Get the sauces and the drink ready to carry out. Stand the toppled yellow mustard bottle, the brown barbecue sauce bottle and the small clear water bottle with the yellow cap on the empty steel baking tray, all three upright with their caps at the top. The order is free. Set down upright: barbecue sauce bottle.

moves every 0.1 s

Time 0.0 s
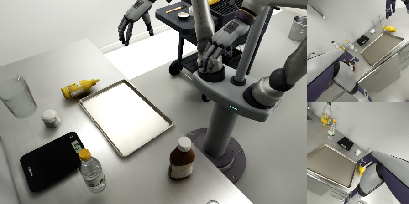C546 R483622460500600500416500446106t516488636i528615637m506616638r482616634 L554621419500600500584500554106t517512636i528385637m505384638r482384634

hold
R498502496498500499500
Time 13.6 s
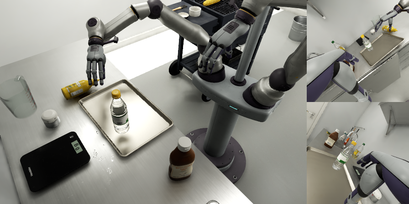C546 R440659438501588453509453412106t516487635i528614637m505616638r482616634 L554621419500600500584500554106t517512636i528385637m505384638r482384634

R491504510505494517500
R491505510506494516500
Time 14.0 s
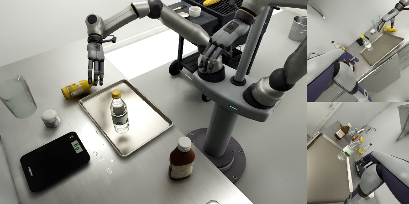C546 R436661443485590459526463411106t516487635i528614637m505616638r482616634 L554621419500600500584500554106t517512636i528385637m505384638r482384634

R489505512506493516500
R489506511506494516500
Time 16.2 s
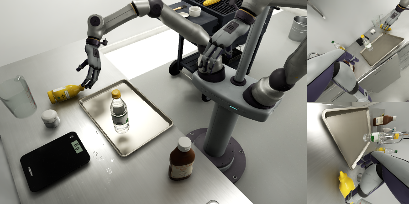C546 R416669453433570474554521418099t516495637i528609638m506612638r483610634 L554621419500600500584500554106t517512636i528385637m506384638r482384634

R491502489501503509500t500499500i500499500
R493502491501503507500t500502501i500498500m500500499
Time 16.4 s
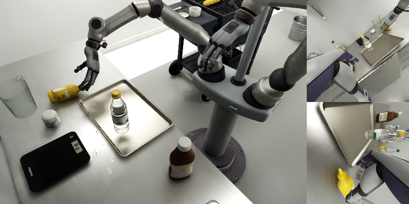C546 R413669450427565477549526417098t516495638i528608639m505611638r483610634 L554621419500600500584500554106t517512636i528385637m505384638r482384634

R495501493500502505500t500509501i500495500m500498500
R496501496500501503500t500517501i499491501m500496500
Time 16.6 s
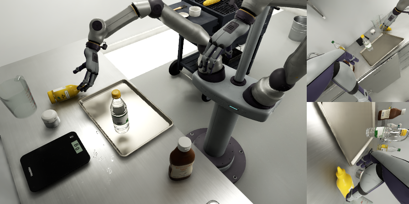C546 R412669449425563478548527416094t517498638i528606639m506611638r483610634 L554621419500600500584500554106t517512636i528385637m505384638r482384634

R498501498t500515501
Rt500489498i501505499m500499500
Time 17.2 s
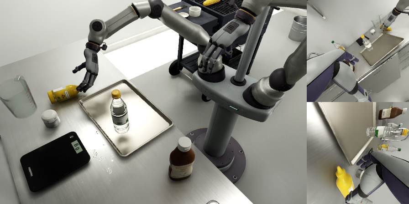C546 R412669449425562478547527416097t516495637i528608638m505609638r483610634 L554621419500600500584500554106t517512636i528385637m506384638r482384634

R484512495t500508500i499492500m500492500r501493500
R478518493t500502500i500499500m500499500
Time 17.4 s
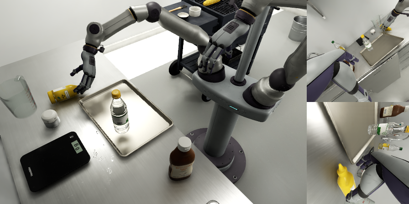C546 R407673447425562478547527416087t517500637i527603638m505604638r483605634 L554621419500600500584500554106t517512636i528385637m506384638r482384634

R476518493t500510501i500495501m500498500r501494500
R477518493t500502500i500497500m500496500r500498500
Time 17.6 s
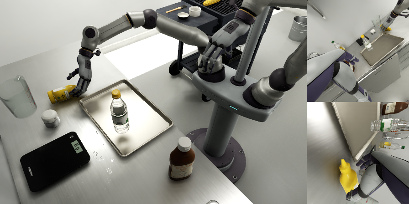C546 R402677446425562478547527416084t517503638i527602639m506605638r484602634 L554621419500600500584500554106t517512636i528385637m506384638r482384634

R481514494i500497500m500495500r500496500
R486510495t500500499i500499499m500495500
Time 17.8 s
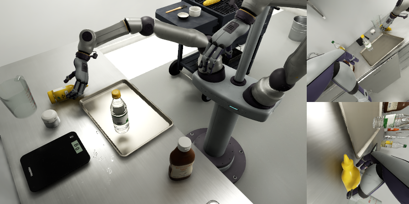C546 R399680444425562478547527416081t517502637i527600639m506601638r484600634 L554621419500600500584500554106t517512636i528385637m505384638r482384634

R490508497t500502500i500498500
R493505498t500504500
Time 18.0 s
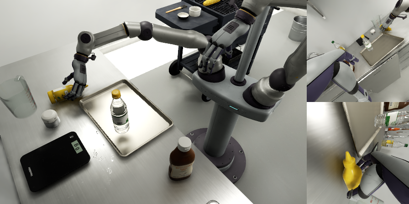C546 R397681444425562478547527416079t517504637i527599638m506599638r484599634 L554621419500600500584500554106t517512636i528385637m506384638r482384634

R495504499t500514500i499492500m500495499
Rt500501500i500500499m500499500
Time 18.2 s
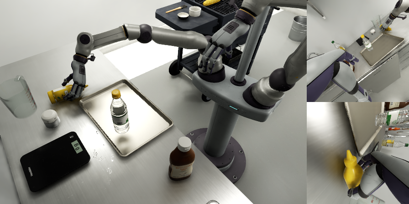C546 R396682444425562478547527416068t517511637i526595638m505596638r484599634 L554621419500600500584500554106t517512636i528385637m506384638r482384634

Rt500496500i500501500m500501500
hold
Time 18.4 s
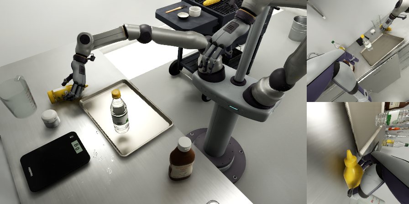C546 R396682444425562478547527416075t517506637i527597638m505598638r484599634 L554621419500600500584500554106t517512636i528385637m506384638r482384634

Ri500501500
Rt500500499i500498500m500497500r500498500
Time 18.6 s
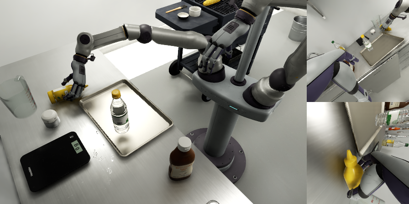C546 R396682444425562478547527416077t517505637i527598638m505598638r484599634 L554621419500600500584500554106t517512636i528385637m505384638r482384634

Rt500502500i500496500m500495500r500496500
Rt500503500i500496500m500495500r500496500
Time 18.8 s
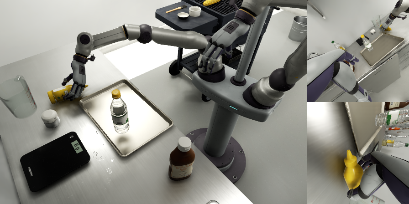C546 R396682444425562478547527416072t517506637i526595638m505595638r484596634 L554621419500600500584500554106t517512636i528385637m505384638r482384634

Rt500504500i500496500m500495500r500496500
Ri500496500m500495500r500496500
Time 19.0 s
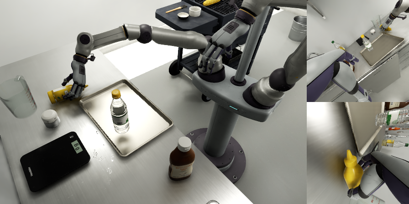C546 R396682444425562478547527416067t517508637i526593638m505592638r484594634 L554621419500600500584500554106t517512636i528385637m505384638r482384634

Rt500503500i500496500m500495500r500495500
Rt500504500i500496500m500495500r500495500
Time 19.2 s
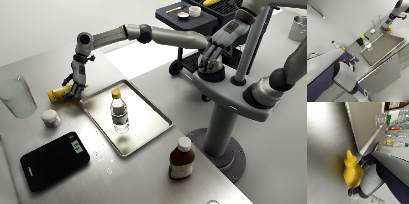C546 R396682444425562478547527416063t517510637i526590638m506589638r485591634 L554621419500600500584500554106t517512636i528385637m505384638r482384634

Rt500504500i500495500m500495500r500495500
Rt500504500i500495500m500495500r500495500
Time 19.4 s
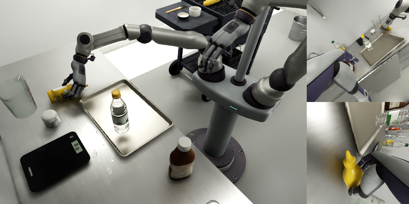C546 R396682444425562478547527416058t517512637i526588638m506585638r485588634 L554621419500600500584500554106t517512636i528385637m506384638r482384634

Rt500499500i500495500m500495500r500495500
Ri500500499m500495500r500495500
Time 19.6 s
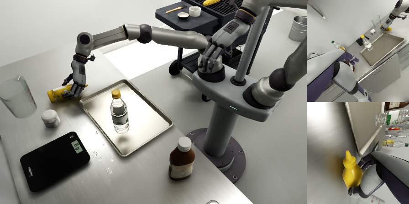C546 R396682444425562478547527416057t517512637i526586638m505584638r485586634 L554621419500600500584500554106t517512636i528385637m505384638r482384634

Rt500505500i500498500m500499500r501494500
Rt500517498i499492499m500498499
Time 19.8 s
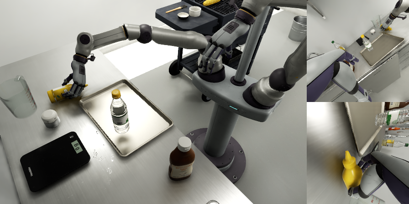C546 R396682444425562478547527416056t517512637i526586638m505583638r486581634 L554621419500600500584500554106t517512636i528385637m506384638r482384634

Rt501526496i499487498m500496498
Rt502526496i499486498m500493498
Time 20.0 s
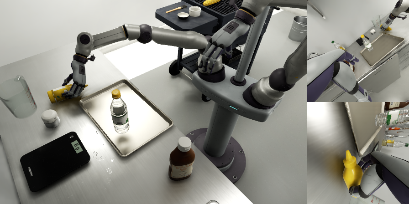C546 R396682444425562478547527416053t516515637i526586638m505583638r486580634 L554621419500600500584500554106t517512636i528385637m505384638r482384634

Rt502526495i499483497m500490497r500499500
Ri499482497r500497500
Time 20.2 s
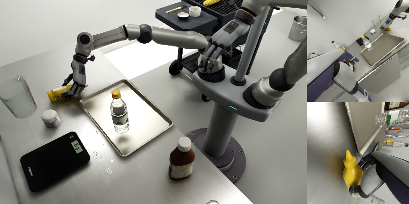C546 R396682444425562478547527416052t516516637i526585638m506583638r486579634 L554621419500600500584500554106t517512636i528385637m505384638r482384634

Rm500490498
Rt503525496
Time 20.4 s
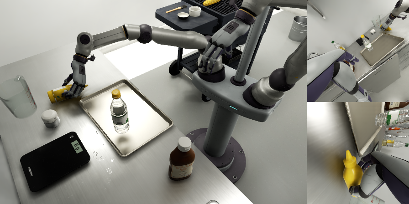C546 R396682444425562478547527416051t516516637i526585638m506583638r486577634 L554621419500600500584500554106t517512636i528385637m506384638r482384634

R500499500
R501493500
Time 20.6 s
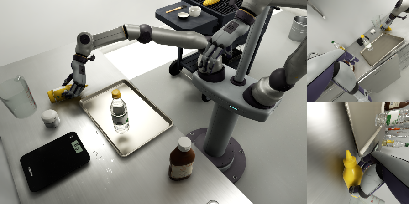C546 R396682444425562478547527416051t517516637i526585638m505582638r486577634 L554621419500600500584500554106t517512636i528385637m506384638r482384634

R504485501501500500500
R509474503501500499500
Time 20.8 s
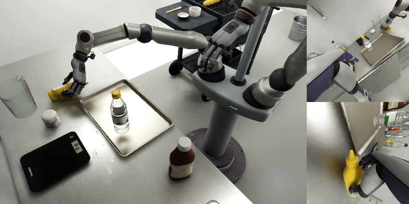C546 R397678444425562478547528417051t518516637i526585638m506581638r486577634 L554621419500600500584500554106t517512636i528385637m506384638r482384634

R514468504501501498500
R520470505500504494500
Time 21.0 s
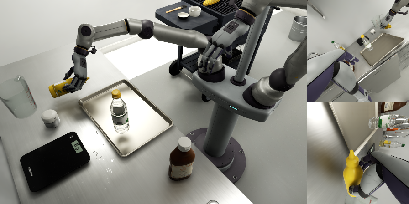C546 R401671445426564480547527416051t518516637i526585638m506581638r486577634 L554621419500600500584500554106t517512636i528385637m506384638r482384634

R523474504497507489500
R523480504495509486500
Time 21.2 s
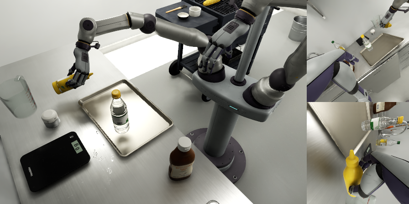C546 R406666446432571482544520413051t518516637i526585638m505581638r486577634 L554621419500600500584500554106t517512636i528385637m506384638r482384634

R521485502495509485500
R519489502495509485500t500525495
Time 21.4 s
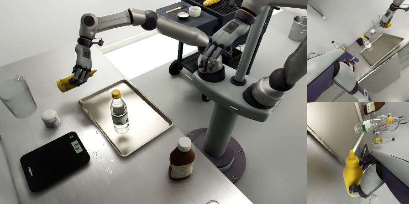C546 R411664447439577484540512409051t518516637i526585638m506581638r486577634 L554621419500600500584500554106t517512636i528385637m505384638r482384634

R518490502495510484500
R518490502495510484500
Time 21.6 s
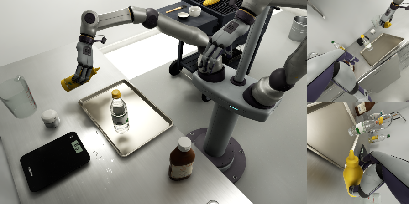C546 R414663447445582485535506407051t518516637i526585638m505581638r486577634 L554621419500600500584500554106t517512636i528385637m505384638r482384634

R517492501495510484500
R517493502496510485500
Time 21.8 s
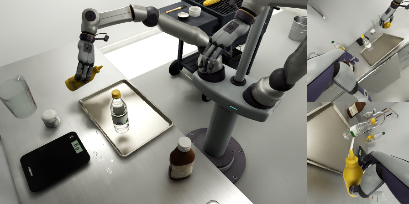C546 R419661447457589485526497404051t517516637i526585638m506581638r486577634 L554621419500600500584500554106t517512636i528385637m506384638r482384634

R516493503496509485500
R516493502496509484500
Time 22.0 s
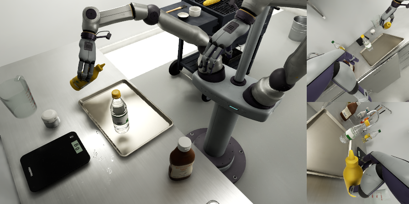C546 R423660448467593485519491402051t517516637i526585638m506581638r486577634 L554621419500600500584500554106t517512636i528385637m505384638r482384634

R515494502497510484500
R516494502497509485500
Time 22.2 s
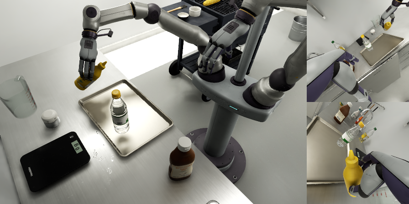C546 R427659448477596485510487401051t517516637i526585638m506581638r486577634 L554621419500600500584500554106t517512636i528385637m506384638r482384634

R515495502497509484500
R515495502497509484500
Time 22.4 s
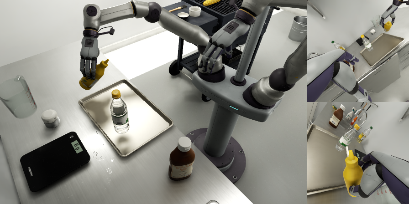C546 R431658449488598484502484401051t517516637i526585638m505581638r486577634 L554621419500600500584500554106t517512636i528385637m505384638r482384634

R515496501498509484500
R515495502498509484500
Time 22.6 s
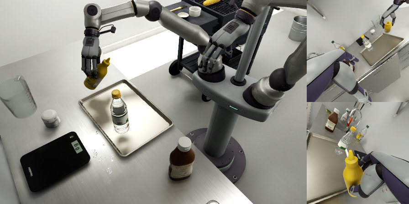C546 R434657449499598483493483402051t517516637i526585638m506582638r486577634 L554621419500600500584500554106t517512636i528385637m506384638r482384634

R514496502499509483500
R514496502499509483500
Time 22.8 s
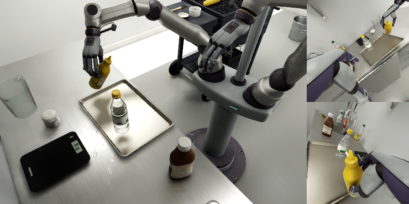C546 R438657449510598481484483403051t516516637i526585638m505582638r486577634 L554621419500600500584500554106t517512636i528385637m505384638r482384634

R514498502499508483500
R514498502499508483500
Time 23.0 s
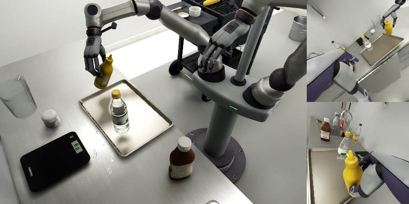C546 R441656450522595479476485404051t516516637i526585638m506582638r486577634 L554621419500600500584500554106t517512636i528385637m506384638r482384634

R514500502499508483500
R514501502500508483500
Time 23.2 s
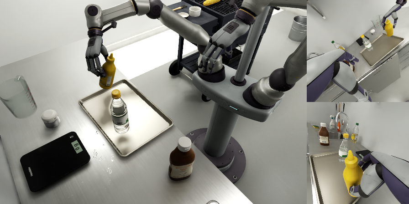C546 R444657450530593478470487405051t516516637i526585638m505582638r486577634 L554621419500600500584500554106t517512636i528385637m505384638r482384634

R513502502500508484500
R513503501500507485500
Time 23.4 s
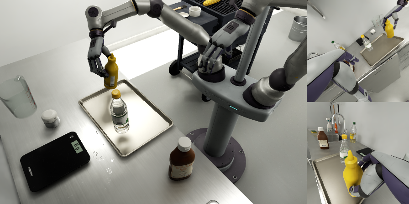C546 R448657450542587475462492408051t516516637i526585638m506582638r486577634 L554621419500600500584500554106t517512636i528385637m506384638r482384634

R511504502500506486500
R509507501500505487500
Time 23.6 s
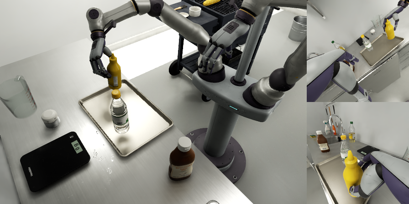C546 R451658450550583473457496410051t516516637i526585638m506582638r486577634 L554621419500600500584500554106t517512636i528385637m505384638r482384634

R508508501499505490500
R507511501499504493500
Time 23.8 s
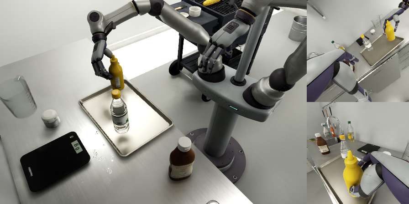C546 R453660450554579471454499411051t515516637i526585638m505582638r486577634 L554621419500600500584500554106t517512636i528385637m505384638r482384634

R505512502499503495500
R503510501
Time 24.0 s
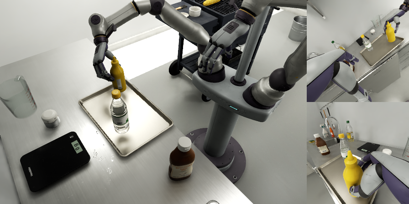C546 R454663451556577469452500412051t515516637i526585638m506582638r486577634 L554621419500600500584500554106t517512636i528385637m505384638r482384634

R501505500500501499500
R500502500
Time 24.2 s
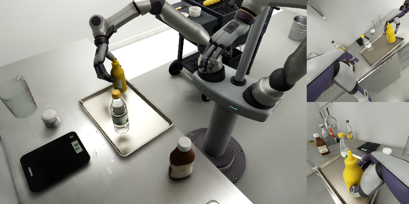C546 R454664450556576469451500413051t515516637i526585638m505582638r486577634 L554621419500600500584500554106t517512636i528385637m506384638r482384634

Rt504525495
hold
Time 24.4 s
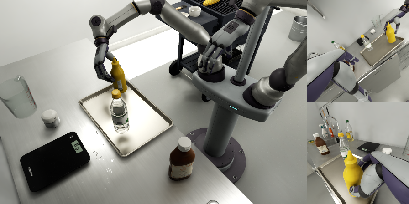C546 R454664450556577469451500413051t516516637i526585638m505582638r486577634 L554621419500600500584500554106t517512636i528385637m505384638r482384634

hold
R501504500500500501500
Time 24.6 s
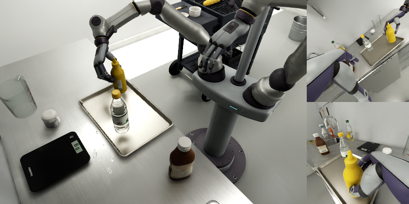C546 R454664450556577469451500413051t516516637i526585638m505582638r486577634 L554621419500600500584500554106t517512636i528385637m506384638r482384634

R502510500501500502500
R502511500501500502500
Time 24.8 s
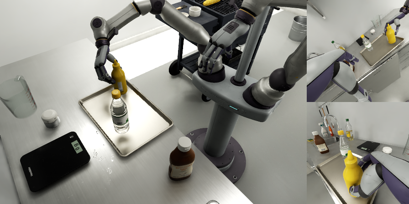C546 R455667450555578469451500413051t516516637i526585638m505582638r486577634 L554621419500600500584500554106t517512636i528385637m506384638r482384634

R501508499
R501506500500500501500
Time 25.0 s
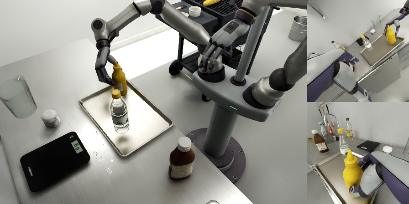C546 R455669450554578469451500413051t516516637i526585638m506582638r486577634 L554621419500600500584500554106t517512636i528385637m506384638r482384634

R501505500
R500502500500500501500
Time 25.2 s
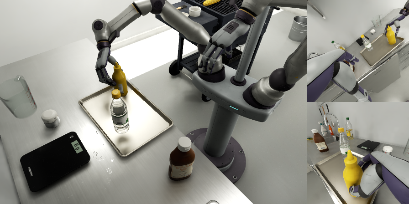C546 R455670450554579469451499413051t517516637i526585638m506581638r486577634 L554621419500600500584500554106t517512636i528385637m506384638r482384634

hold
hold
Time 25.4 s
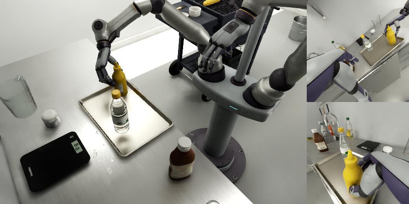C546 R455670450553579469452499413051t517516637i526585638m505581638r486577634 L554621419500600500584500554106t517512636i528385637m506384638r482384634

Rt502519497i499487498m500494498 Lt500498501i500503501m500503500r500503500
Rt501507500i500496500m500498500 Lt500492501i499508501m500508500r501508500
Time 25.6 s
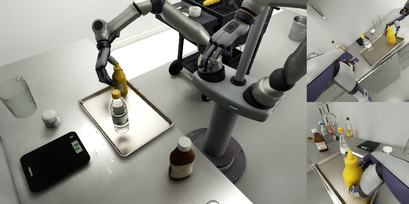C546 R455670450553579469452499413051t517515637i526585638m505581638r486577634 L554621419500600500584500554106t517511636i528387638m505386638r483386634

R500500500t500499500i500501500m500501500r500501500 Lt500495501i499506501m500501500r501506500
Rt500499500i500501500m500501500r500502500 L500500499t500490502i500506501m500504500r501507500
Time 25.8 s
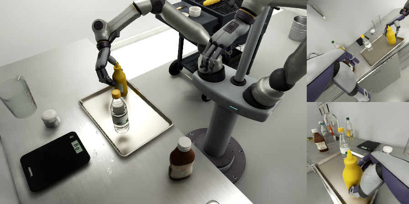C546 R455670450553579469452499413054t517514637i526586638m505582638r486577634 L554621419500600500584500554099t517506637i528392639m505389638r483390634

R499499500t500499500i500502500m500502500r500503500 L499503494501498502500t500498500i500500499r500502500
R498498501t500499500i500502500m500503500r500503500 L499506489503496505500t500497499i500502499m500505500r500504500
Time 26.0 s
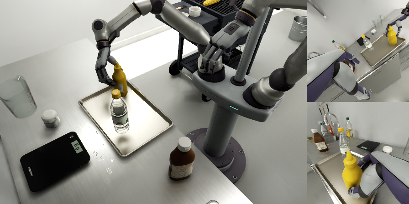C546 R455670450553579470452499413056t517512637i526587638m505583638r486579634 L554621418499600501584500555094t517502638i528393639m506391638r483393634

R496494503t500496500i500505500m500507500r499507500 L499508483504495507500t500499499i500502499m500505500
R492490504t500491500i501510500m500513500r499514500 L499510478505494509500t500494501i500504501m500503500
